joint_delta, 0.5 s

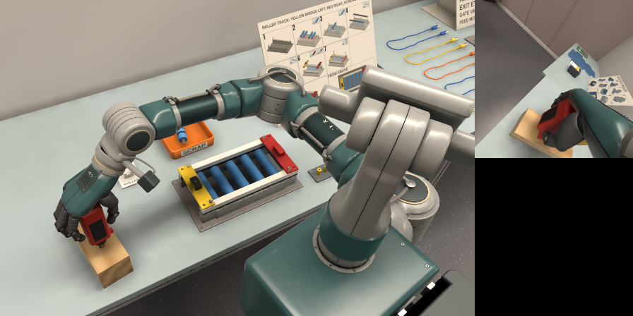R joints 87 10 -81 98 88 -62 -1, 423 216 159, 1 0 -100, 2 100 0, 49, tips 16 19 124, 21 81 125, 4 86 125, -13 89 122, -27 89 109. Torso joints 682. Base. Camera -61 294 865, 50 -43 -75, -61 -79 6

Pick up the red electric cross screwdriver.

R496502501497506499483516t499488500i500505500m500500500r500498500l500501500 B500500500
